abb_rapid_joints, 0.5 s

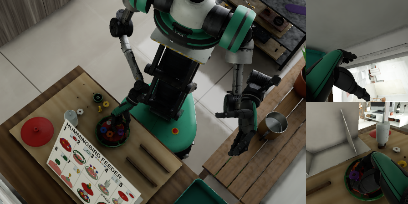R joints 6 19 -47 103 -37 -65 132, 471 -58 83, 62 41 -67, 57 -82 1, 13, tips 15 27 124, 16 67 125, 7 44 64, -10 41 57, -22 40 52. L joints 51 23 12 121 24 -88 110, 530 322 673, 83 -55 10, -55 -78 31, 96, tips 15 12 123, 21 -106 124, 4 -106 125, -13 -107 122, -28 -104 102. Torso joints 377. Base. Camera 1011 224 1628, -43 -13 -89, -47 88 10
T_ROB_R: MoveAbsJ [5.7,19.5,-46.9,102.9,-37.2,-65.3,132.4], vmax, fine, tool0;
T_ROB_R: g_MoveTo 13.5;
T_ROB_R: Set_thumb [14.9,27.0,124.0];
T_ROB_R: Set_index [15.6,66.9,125.0];
T_ROB_R: Set_middle [6.7,44.0,63.7];
T_ROB_R: Set_ring [-9.9,40.6,57.4];
T_ROB_R: Set_little [-21.6,40.5,51.9];
T_ROB_L: MoveAbsJ [50.6,23.0,12.1,120.5,24.0,-87.9,110.1], vmax, fine, tool0;
T_ROB_L: g_MoveTo 96.0;
T_ROB_L: Set_thumb [15.0,12.0,123.1];
T_ROB_L: Set_index [21.1,-105.6,124.2];
T_ROB_L: Set_middle [4.0,-106.2,125.3];
T_ROB_L: Set_ring [-12.6,-106.9,121.5];
T_ROB_L: Set_little [-28.1,-104.4,102.2];
Set_torso [376.6];
Set_base [0.0,0.0,0.0];

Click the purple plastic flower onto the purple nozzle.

T_ROB_R: MoveAbsJ [5.4,19.3,-47.0,102.5,-37.9,-65.0,132.8], vmax, fine, tool0;
T_ROB_R: g_MoveTo 0.4;
T_ROB_R: Set_thumb [16.1,43.2,119.4];
T_ROB_R: Set_index [17.3,52.3,120.3];
T_ROB_R: Set_middle [6.7,45.0,62.2];
T_ROB_R: Set_ring [-9.9,42.0,56.1];
T_ROB_R: Set_little [-21.3,40.6,51.3];
